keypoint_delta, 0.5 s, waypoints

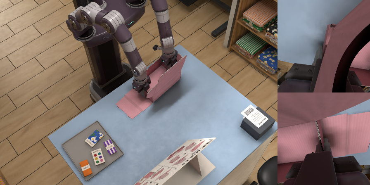R -82 1568 1032, 5 100 -4, -72 0 -70, 6. L 77 1550 1189, 9 100 -4, -72 4 -70, 13. Base. Camera 1584, -6 83 55, 100 7 0

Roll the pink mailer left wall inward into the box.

R499505501494500494504500503 L500511498507501509500500503 B500500500
